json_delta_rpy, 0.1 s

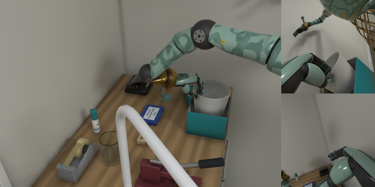R 390 -109 1246, -3 89 -46, 99 10 13, 81, tips 13 -10 103, 18 89 104, 3 90 105. L 387 220 977, -3 -43 -90, 7 90 -43, 0, tips 13 -35 103, 18 -46 105, 3 -47 104. Camera -242 699 1484, 77 -34 -53, -43 -90 -5

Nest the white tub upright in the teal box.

{"right": {"position": {"x": -0.3, "y": 0.3, "z": 0.1}}, "left": {"position": {"x": 0.0, "y": 0.5, "z": -11.2}, "rotation": {"roll": 0.8, "pitch": -0.1, "yaw": -0.1}, "grip": 0.01}}
